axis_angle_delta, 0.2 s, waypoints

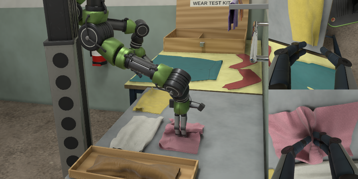R 340 -276 818, 1 -1 -100, -34 -94 1, 1, tips 0 -12 145, 12 6 147, -12 5 147. L 225 242 903, 32 -11 -94, -88 32 -34, 36, tips 0 27 146, 12 -26 146, -12 -26 147. Base. Camera 168 -1402 1405, 0 94 -34, 100 -2 -5

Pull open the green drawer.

right position: -0.1 0.0 0.4; rotation: 0.53 0.83 0.17 0.1; gripper: 0.0; thumb: 0.0 2.3 -1.2; index: 0.0 -1.9 -0.9; middle: 0.0 -1.7 -0.9
left position: 0.0 0.0 0.0; gripper: 3.7; thumb: 0.0 0.1 0.0; index: 0.0 -0.1 0.1; middle: 0.0 -0.1 0.0
base: 0.0 0.0 0.0
